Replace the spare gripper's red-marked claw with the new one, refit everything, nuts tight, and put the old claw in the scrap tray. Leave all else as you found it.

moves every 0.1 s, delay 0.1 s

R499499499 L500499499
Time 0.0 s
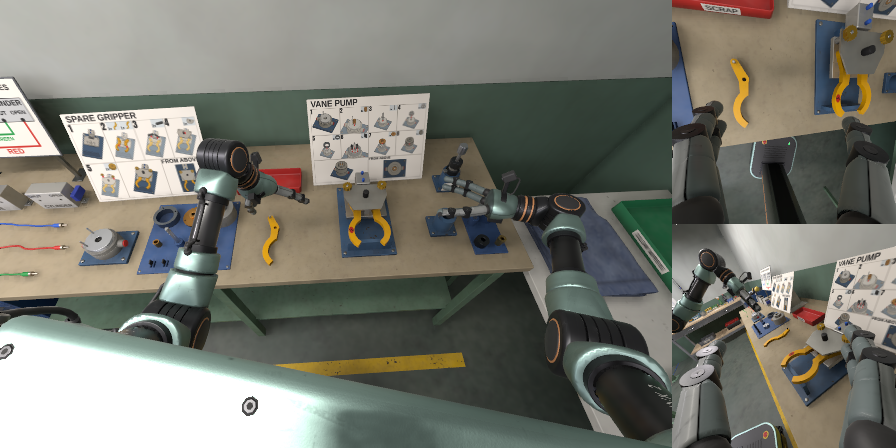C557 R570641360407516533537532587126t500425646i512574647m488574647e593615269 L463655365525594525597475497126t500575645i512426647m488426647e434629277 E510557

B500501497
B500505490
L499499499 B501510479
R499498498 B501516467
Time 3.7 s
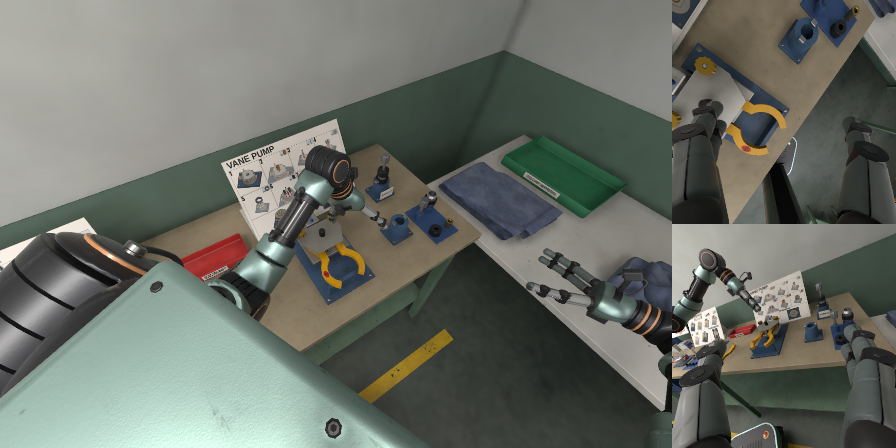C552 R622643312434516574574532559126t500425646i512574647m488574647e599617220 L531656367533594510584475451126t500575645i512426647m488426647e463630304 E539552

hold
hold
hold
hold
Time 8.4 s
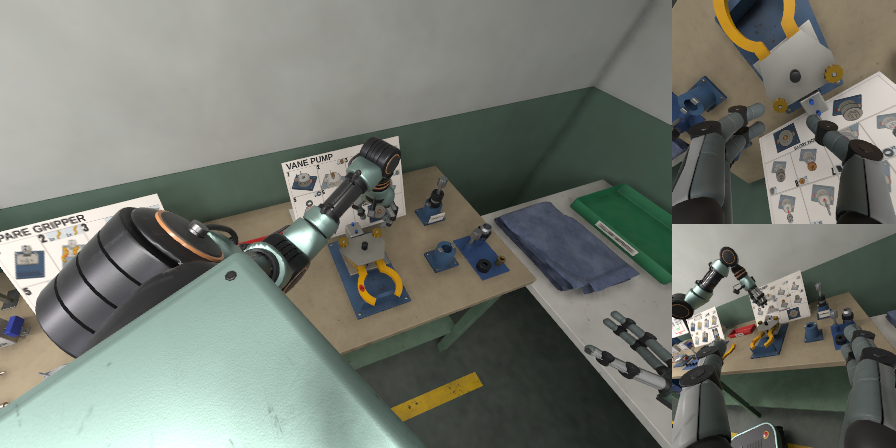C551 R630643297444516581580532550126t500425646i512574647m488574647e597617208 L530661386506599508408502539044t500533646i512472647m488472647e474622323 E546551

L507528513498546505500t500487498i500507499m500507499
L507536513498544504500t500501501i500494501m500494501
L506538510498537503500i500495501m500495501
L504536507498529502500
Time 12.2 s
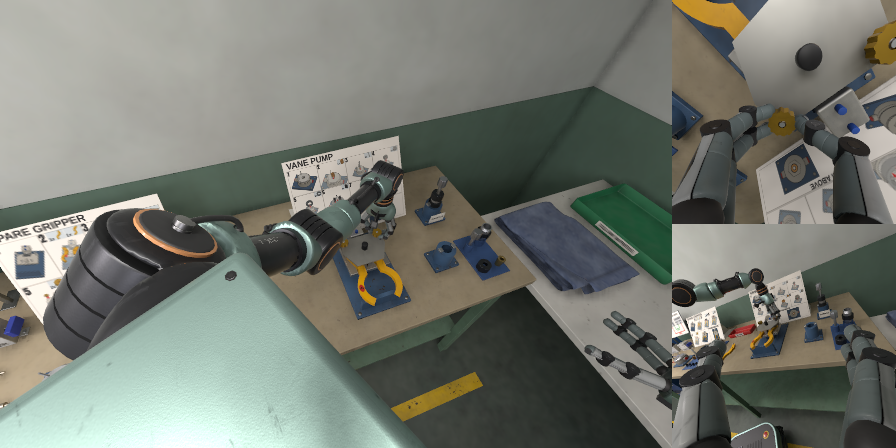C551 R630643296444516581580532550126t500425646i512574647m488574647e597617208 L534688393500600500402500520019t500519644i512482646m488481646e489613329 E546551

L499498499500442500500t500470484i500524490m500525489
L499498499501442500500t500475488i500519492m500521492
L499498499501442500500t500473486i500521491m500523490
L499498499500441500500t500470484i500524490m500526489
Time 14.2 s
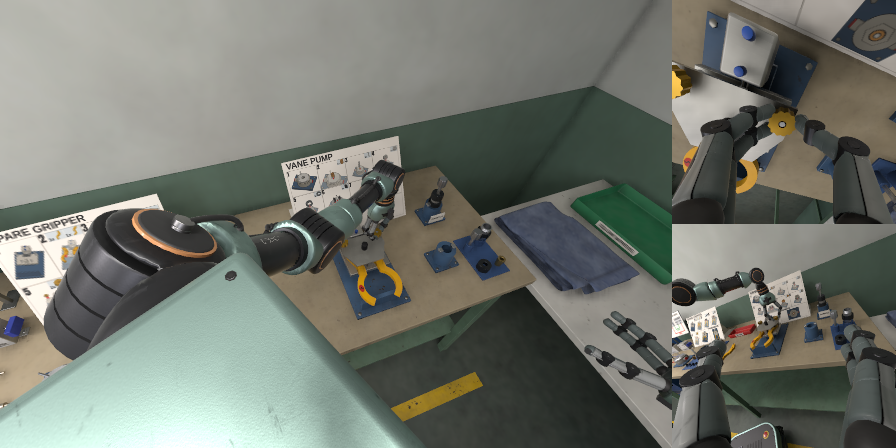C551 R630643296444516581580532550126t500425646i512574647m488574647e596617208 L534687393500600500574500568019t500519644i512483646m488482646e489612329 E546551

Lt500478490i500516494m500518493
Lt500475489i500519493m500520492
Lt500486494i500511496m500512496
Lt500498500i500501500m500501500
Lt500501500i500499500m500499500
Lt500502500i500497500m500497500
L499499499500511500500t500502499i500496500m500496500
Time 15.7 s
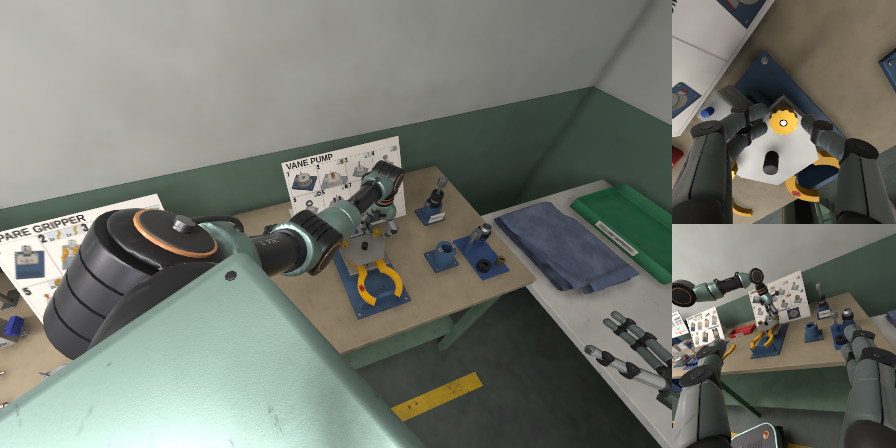C551 R630643296444516581580532550126t500425646i512574647m488574647e596617208 L534687393500600500583500444036t500528645i512474646m488474646e489613329 E546551

L499498499500560500500
L498499498500559500500
L498499498500559500500
L498499499500559500500
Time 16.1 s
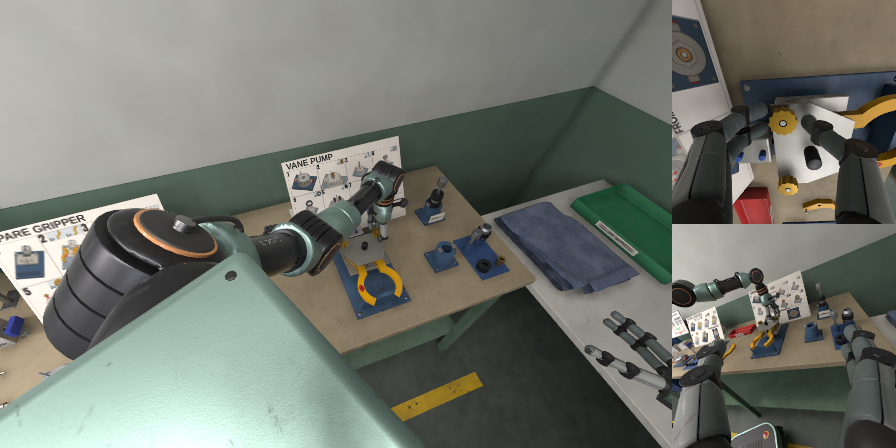C551 R630643296444516581580532550126t500425646i512574647m488574647e596617208 L534688393500600500512500401036t500528645i512474646m488474647e489613329 E546551

L498498499500560500500
L498498500500560500500
L499499499500559500500
L499499500500560500500
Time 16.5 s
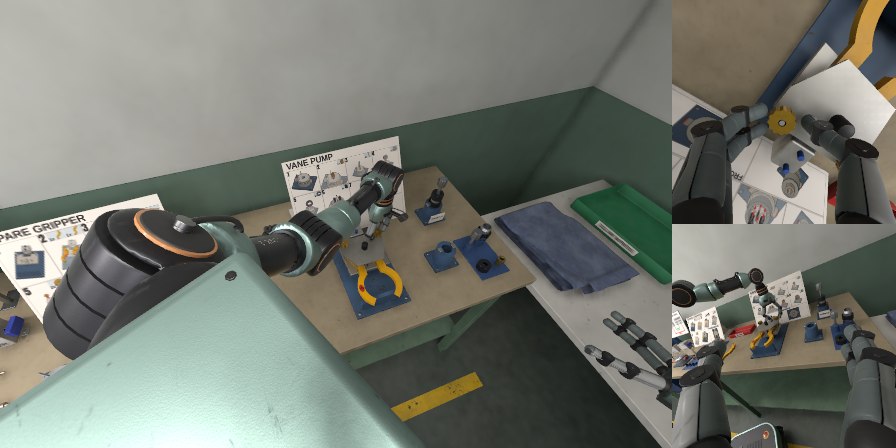C551 R630643296444516581580532550126t500425646i512574647m488574647e596617208 L534687393500600500426500433036t500528645i512474646m488474646e489613329 E546551

L499499499500560500500
L499498500500559500500
L499499499500559500500
L499498499500560500500
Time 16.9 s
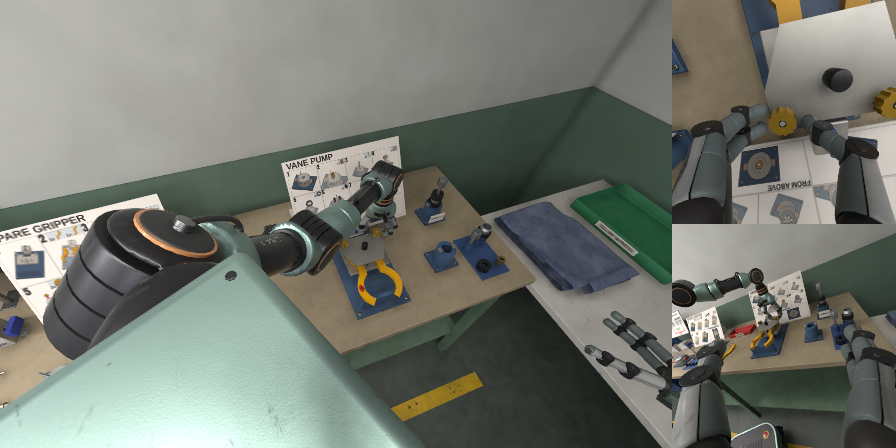C551 R630643296444516581580532550126t500425646i512574647m488574647e596617208 L534687393500600500400500500036t500528645i512474646m488474647e489613329 E546551

L499499499500560500500
L499499500500559500500
L499499500500559500500
L499498499500559500500
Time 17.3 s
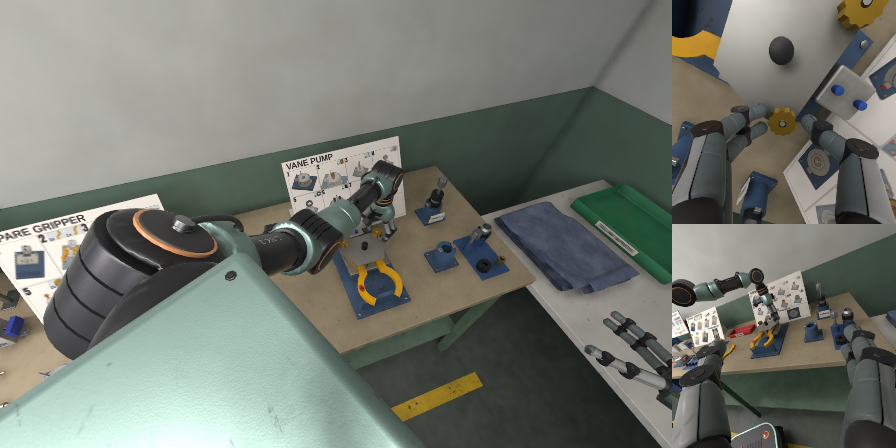C551 R630643296444516581580532550126t500425646i512574647m488574647e596617208 L534688394500600500443500582036t500528645i512474646m488474647e489613329 E546551

L499498499500559500500
L500498499500560500500
L500499499500555500500
L500499498500534500500
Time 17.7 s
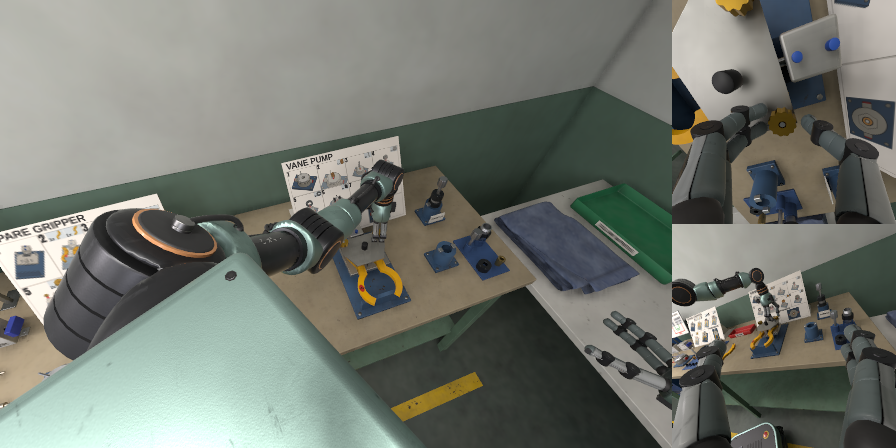C551 R630643296444516581580532550126t500425646i512574647m488574647e596617208 L534687394500600500521500598036t500528645i512474646m488474647e489612330 E546551

hold
hold
Lm500501500
L499498499t500492500i500504500m500505500
Lt500491500
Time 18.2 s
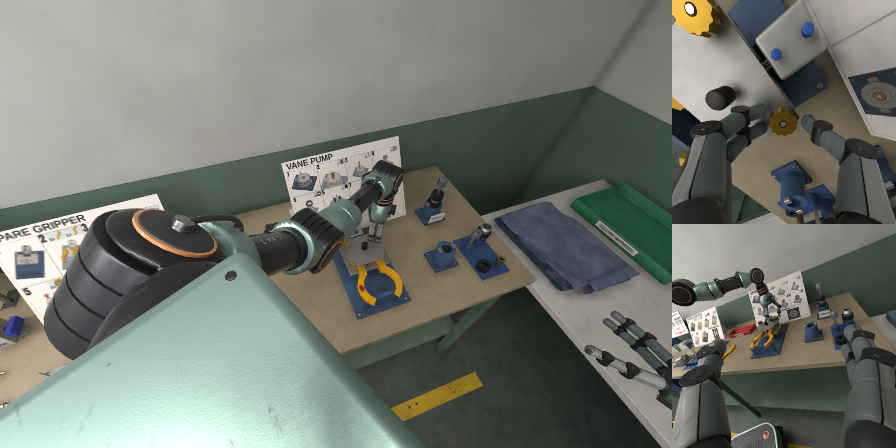C551 R630643296444516581580532550126t500425646i512574647m488574647e596617208 L534688393500600500532500595035t500527645i512475646m488475646e489612329 E546551

Lt500496500i500504500m500505500
Lt500499500i500504500m500505500
Lt500502500i500504500m500504500
L499499499501496499500t500501500i500501500m500501500
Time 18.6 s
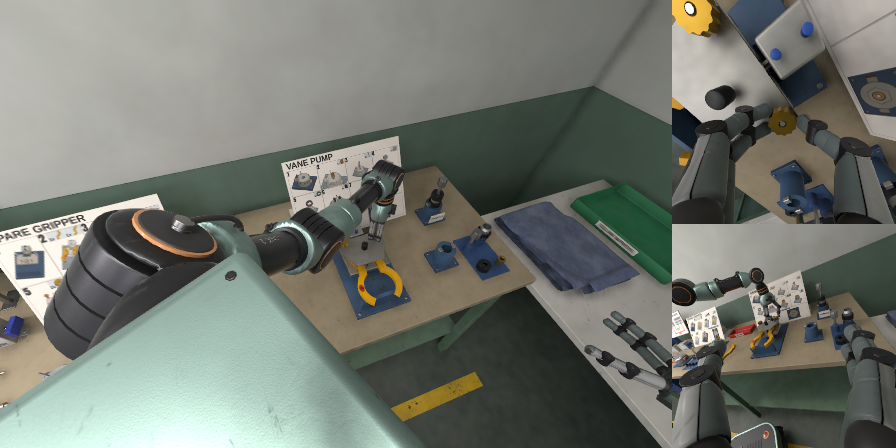C551 R630643296444516581580532550126t500425646i512574647m488574647e596617208 L534687393500600500531500595025t500522645i512479646m488480647e489612329 E546551

L498499499501477499500t500488496i500507498m500508497
L498499499500455500500t500480493i500512496m500514495
L498499499499444500500t500479492i500514495m500516494
L499498499500440500500t500478490i500515494m500518493
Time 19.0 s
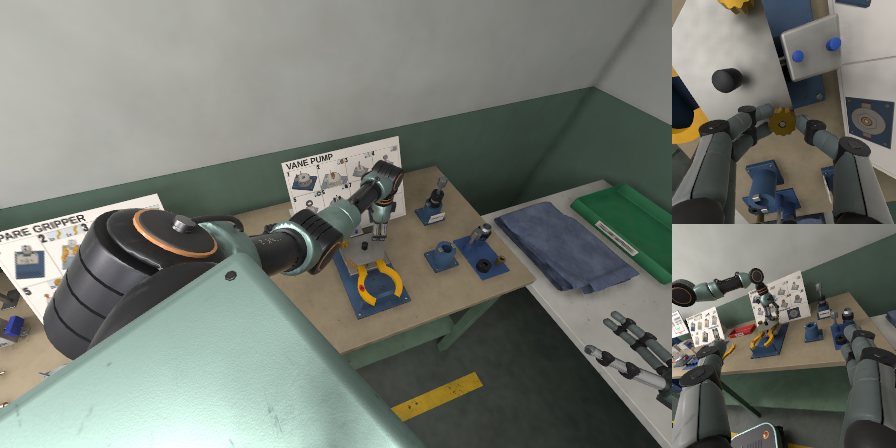C551 R630643296444516581580532550126t500425646i512574647m488574647e596617208 L534687394500600500491500600021t500520645i512481646m488481646e489613329 E546551

L498498498500440500500t500478490i500516494m500519493
L499498498500441500500t500477489i500518493m500521492
L499498498500441500500t500478490m500520492
L499498498500439500500t500479491i500517494m500519493
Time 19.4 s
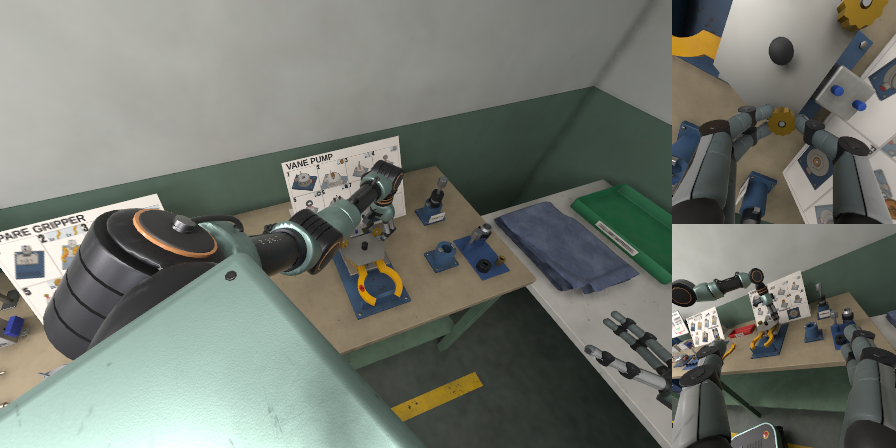C551 R630643296444516581580532550126t500425646i512574647m488574647e596617208 L534687393500600500413500549020t500519645i512482646m488481646e489613329 E546551

L499498498500441500500i500516494m500518493
L499498498500440500500t500480491i500515494
L499498499500440500500t500480492i500515495m500517494
L499498499500440500500t500481492
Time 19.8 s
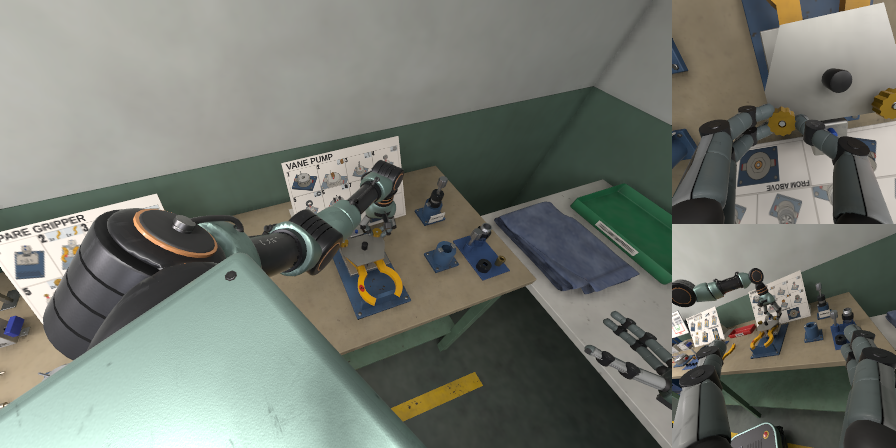C551 R630643296444516581580532550126t500425646i512574647m488574647e596617208 L534687393500600500405500468020t500519645i512482646m488481646e489613329 E546551

L499498499501440500500
L499498499501440500500
L499498499500441500500i500514495m500516494
L499498499500439500500t500481492
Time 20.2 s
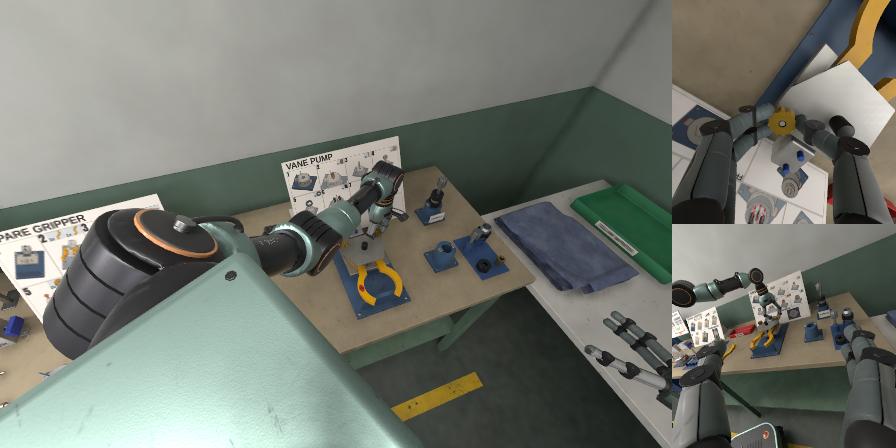C551 R630643297444516581580532550126t500425646i512574647m488574647e596617208 L534687393500600500452500413020t500519645i512482646m488481646e488613329 E546551

L499498499500440500500t500482492
L499498500500441500500
L499498500500441500500
L499498500500441500500
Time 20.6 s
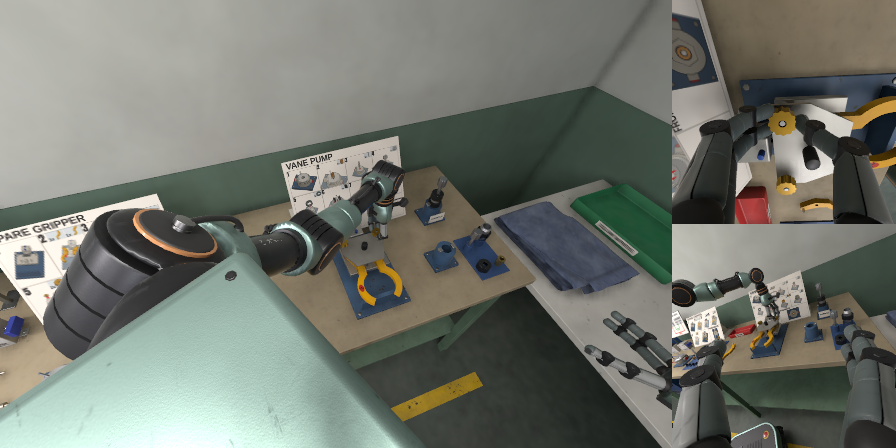C551 R630643296444516581580532550126t500425646i512574647m488574647e596617208 L534687393500600499543500410020t500519645i512482646m488481646e489613329 E546551

L499498499501440500500
L499498499501441500500
L498498500500441500500
L498498500500441499500
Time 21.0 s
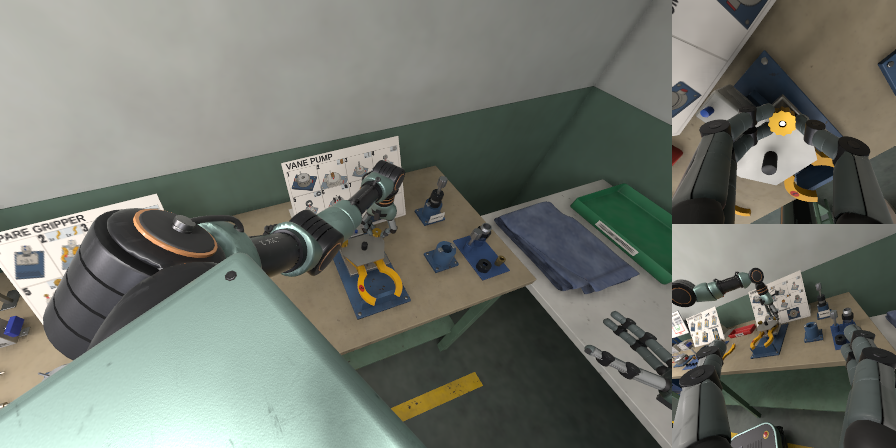C551 R630643296444516581580532550126t500425646i512574647m488574647e596617208 L535687393500600500593500464020t500519645i512482646m488481646e489613329 E546551

L498498499500441500500
L498498499500441500500
L498498499500442500500
L498498499500457500500
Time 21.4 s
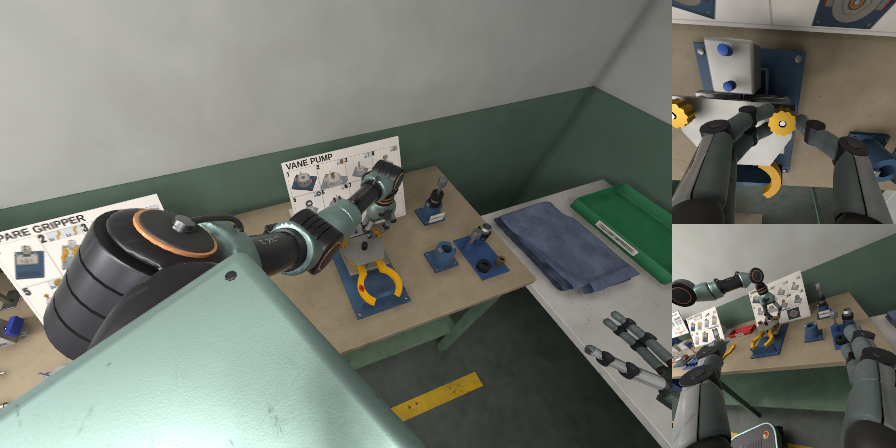C551 R630643296444516581580532550126t500425646i512574647m488574647e596617208 L535687393500600500589500545020t500519645i512482646m488481646e489613329 E546551

L498498499500479500500
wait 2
Lt500483493i500512495m500514495
Lt500492497i500505498m500506498
Lt500501500i500499500m500499500
L499498499500504500500t500502500i500498500m500498500
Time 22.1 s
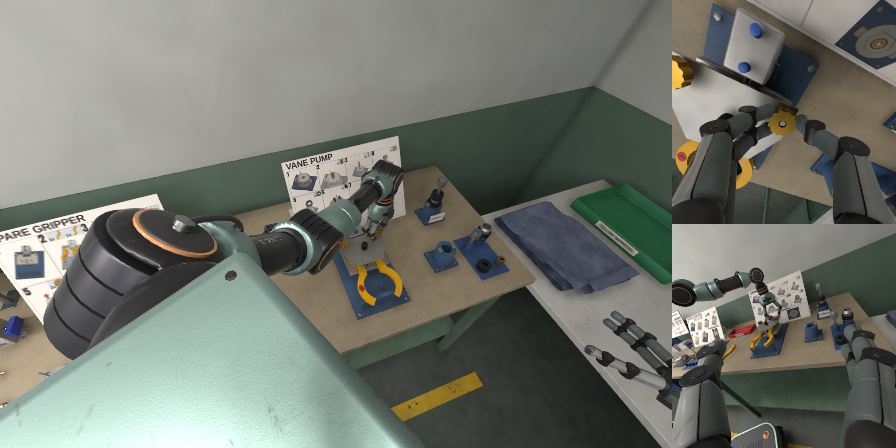C551 R630643296444516581580532550126t500425646i512574647m488574647e596617208 L534687393500600500573500568021t500520645i512482646m488481646e489613329 E546551

L499499498500524500500t500503500i500497500m500497500
L499499498500545500500t500503500i500496500m500496500
L499499498500557500500t500505500i500495500m500495500
L500499498500560500500i500495500
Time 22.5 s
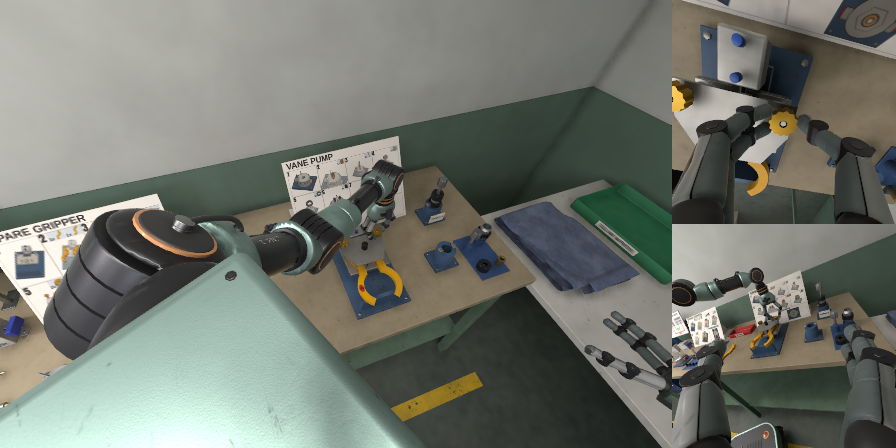C551 R630643296444516581580532550126t500425646i512574647m488574647e596617208 L535687393500600500591500542028t500523645i512479646m488478646e489613329 E546551

L500499498500560500500m500497500
L499498498500560500500
L498498498500558500500
L498499498500559499500
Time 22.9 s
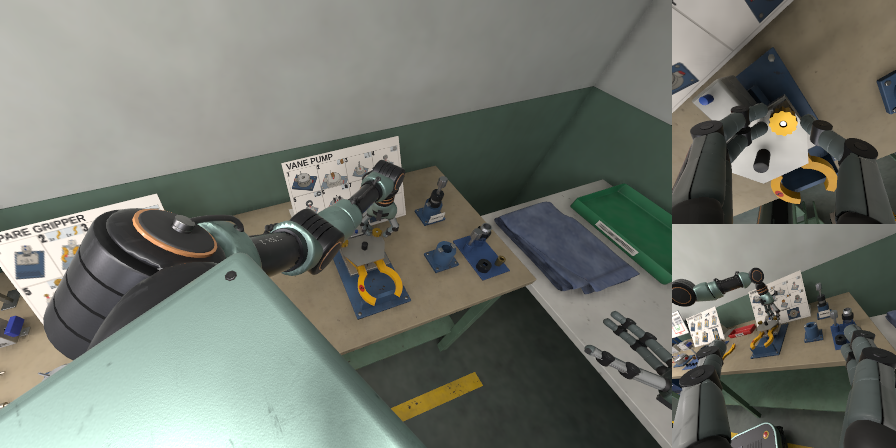C551 R630643296444516581580532550126t500425646i512574647m488574647e596617208 L535687393500600500587500451036t500527645i512474646m488474646e489613329 E546551

L498499499500560499500
L498499499500560500500
L499499499500559500500
L499499499500560500500
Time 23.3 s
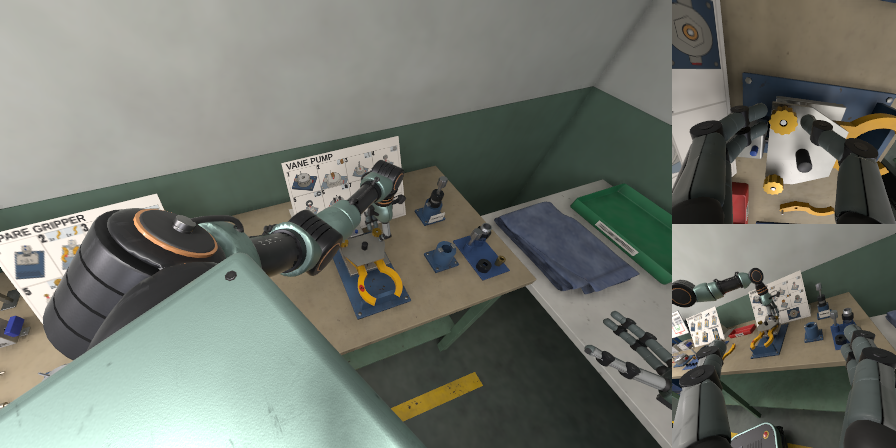C551 R630643296444516581580532550126t500425646i512574647m488574647e597617208 L534687393500600500520500402036t500527645i512474646m488474646e489613329 E546551

L499498499500559500500
L498498499500559500500
L498498499500560500500
L498499499500559500500
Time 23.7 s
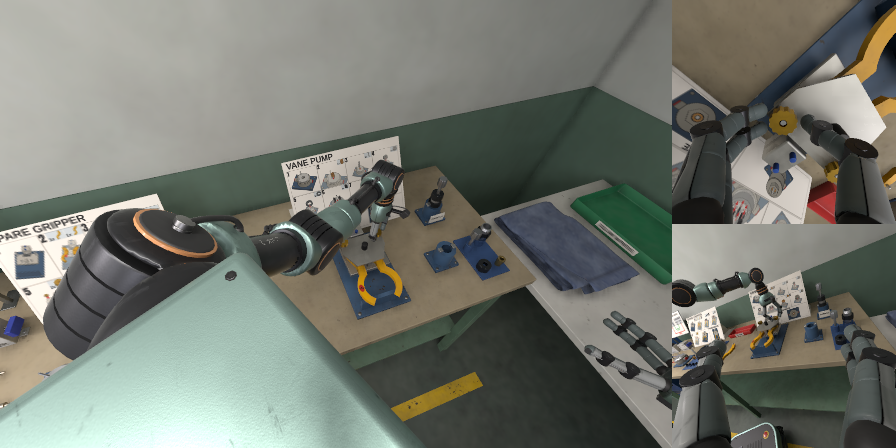C551 R630643296444516581580532550126t500425646i512574647m488574647e596617208 L534687393500600500440500420036t500527645i512474646m488474646e489613329 E546551

L499499499500559500500
L499499499500560500500
L499498500500559500500
L499499500500559500500
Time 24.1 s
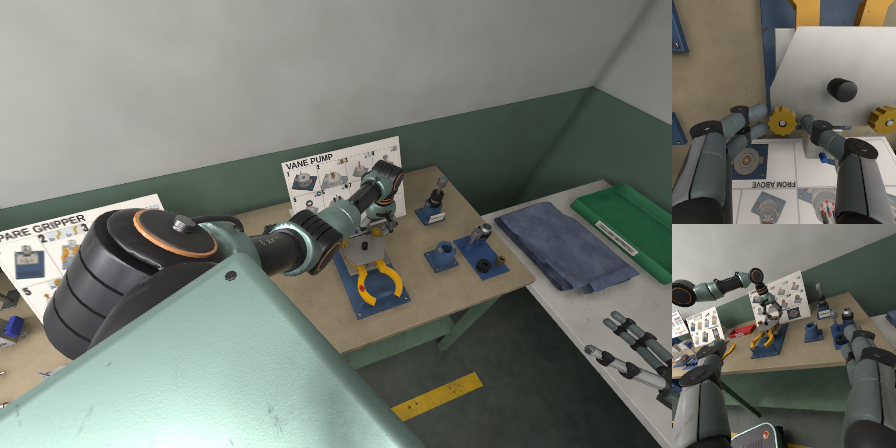C551 R630643296444516581580532550126t500425646i512574647m488574647e596617208 L534687393500600500402500482036t500527645i512474646m488474646e489613329 E546551

L499499500500559500500
L499499499500559500500
L499498499500558500500
L499498499500559500500
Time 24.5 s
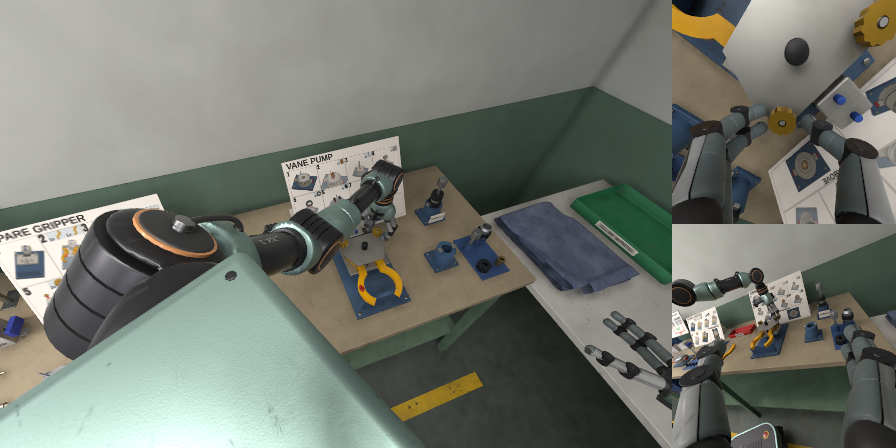C551 R630643296444516581580532550126t500425646i512574647m488574647e596617208 L534687394500600500421500562036t500527645i512474646m488474646e489613329 E546551

L499499499500558500500
L500499499500540500500
L499499499500517500500
hold
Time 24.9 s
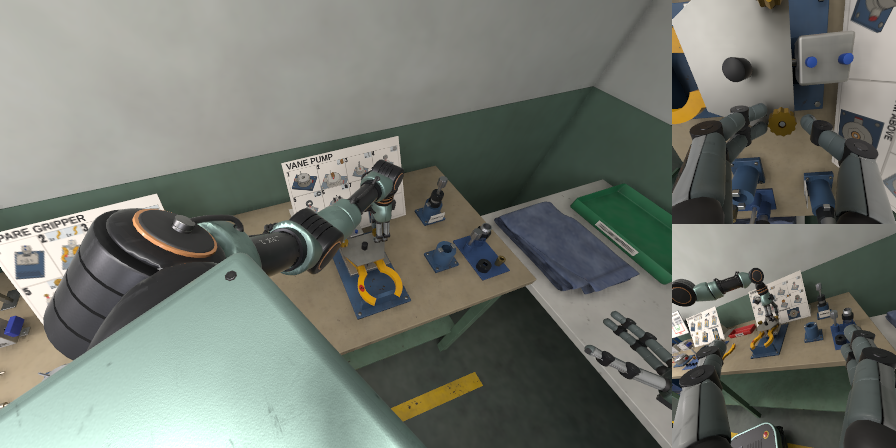C551 R630643296444516581580532550126t500425646i512574647m488574647e596617208 L534687394500600500487500599036t500527645i512474646m488474646e489612329 E546551

hold
L499498498t500498500i500501500m500502500
Lt500496500i500504500m500505500
hold
Lt500496500m500505500
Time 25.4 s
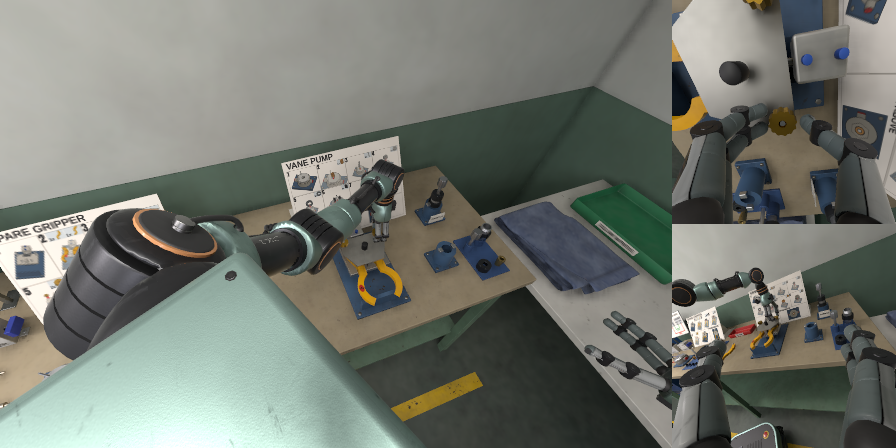C551 R630643296444516581580532550126t500425646i512574647m488574647e596617208 L534687393500600500487500599032t500525645i512476646m488476646e489613329 E546551

Lt500496500i500504500m500505500
L499499499500496499500t500496500
L499499499500477499500t500496500i500504500m500503500
L499499499500455500500t500497499i500502500m500503499
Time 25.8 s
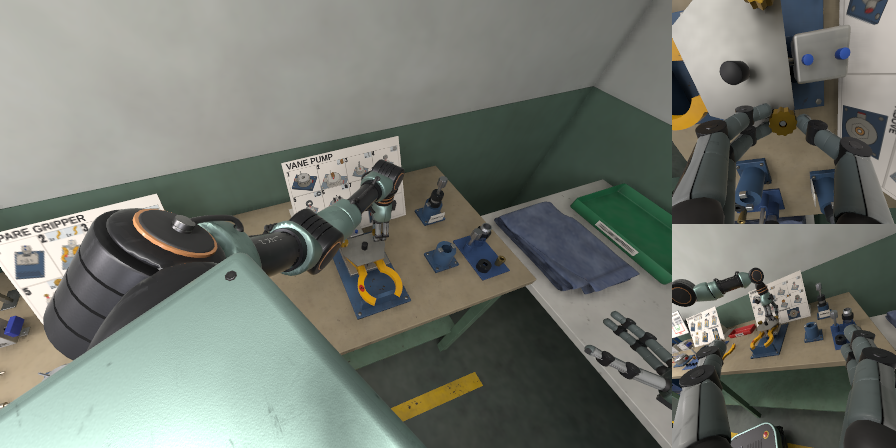C551 R630643296444516581580532550126t500425646i512574647m488574647e596617208 L534687393500600500482500598024t500521645i512480646m488480647e489613329 E546551

L498499498500443500500t500484494i500511497m500514495
L498498498500442500500t500479491i500515495m500518493
L498498498500441500500t500481492i500513495m500516494
L499498498500440500500t500480492i500513495m500516494
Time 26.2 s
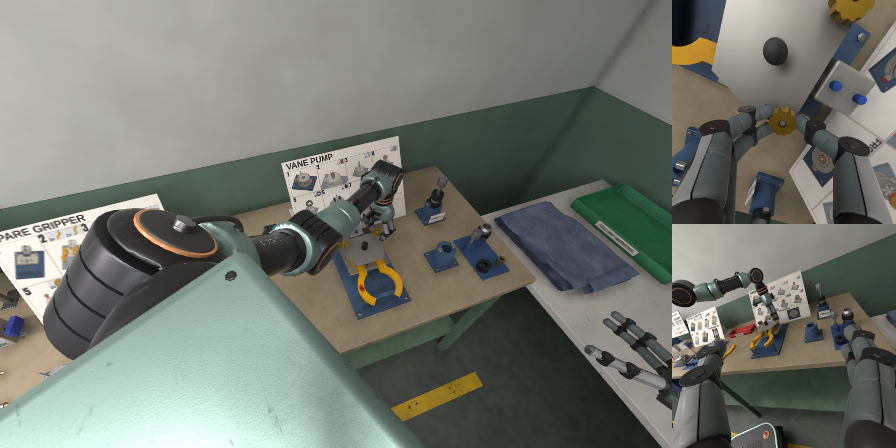C551 R630643296444516581580532550126t500425646i512574647m488574647e596617208 L534687393500600500425500566021t500520645i512482646m488481646e489613329 E546551

L499498498500441500500t500480491i500514494m500517493
L499498498500440500500t500481492i500513495m500516494
L499498498500440500500t500482492
L500498498500441500500
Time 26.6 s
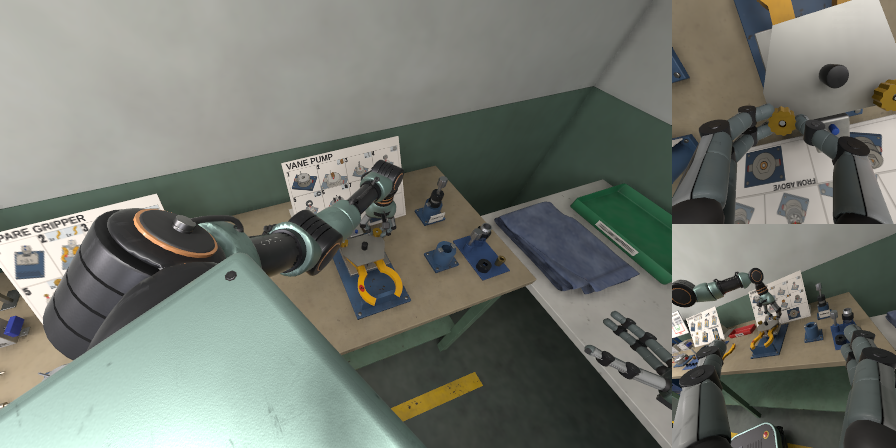C551 R630643296444516581580532550126t500425646i512574647m488574647e596617208 L534687393500600500403500476020t500519645i512482646m488481646e489613329 E546551

L500498498500440500500t500484493i500511496m500514495
L500498499500440500500t500482492i500512495m500515494
L500498499500441500500i500512496
L499498499501441500500t500484493i500511496m500514495
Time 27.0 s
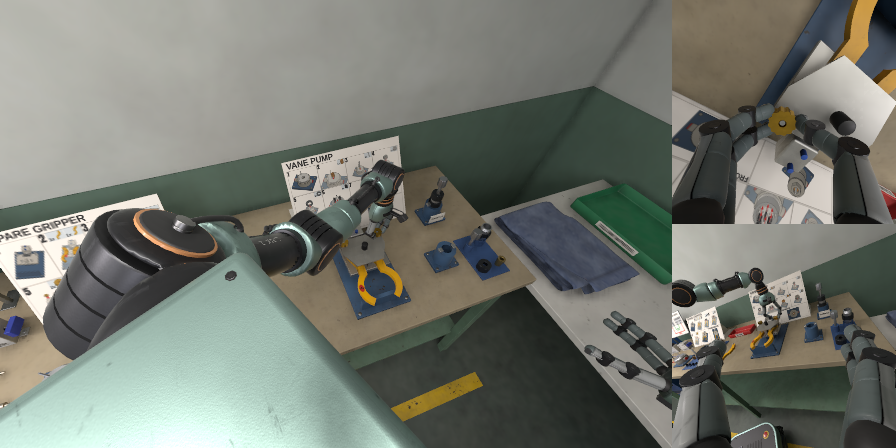C551 R630643296444516581580532550126t500425646i512574647m488574647e596617208 L534687393500600499445499416020t500519645i512482646m488481646e489613329 E546551

L499498499501441500500t500482492i500513495m500515494
L499498499500441500500t500484493i500511496m500514495
L499498499500440500500t500481492i500513495m500516494
L499498500500440500500
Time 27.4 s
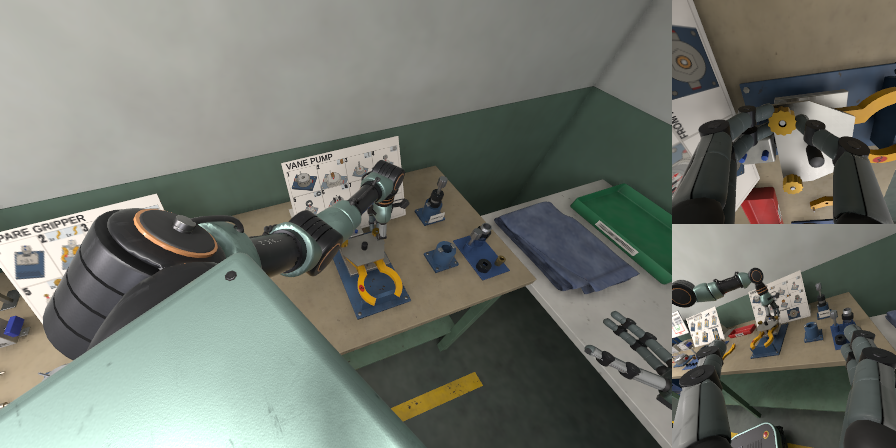C551 R630643296444516581580532550126t500425646i512574647m488574647e596617208 L534687393500600500535500406020t500519645i512482646m488482646e489613329 E546551

L499498499500440500500
L499498500500442500500
L499498500500441500500
L499498500501439500500t500487495i500508497m500511496
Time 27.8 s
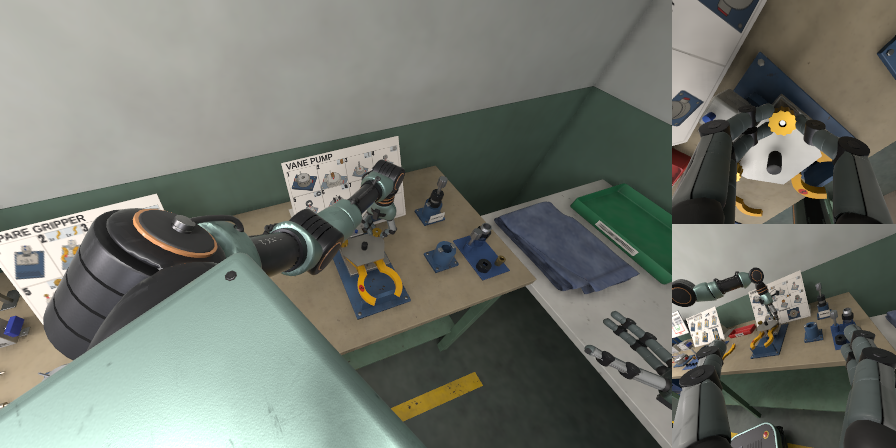C551 R630643296444516581580532550126t500425646i512574647m488574647e596617208 L535687393500600499589500455020t500519645i512482646m488482646e489613329 E546551

L498498499501441500500t500484494i500510497m500513496
L498498499500441500500t500482493i500512496m500515495
L498498499500442500500t500483493i500512496m500514495
L498498499500459500500t500481491i500513495m500516494
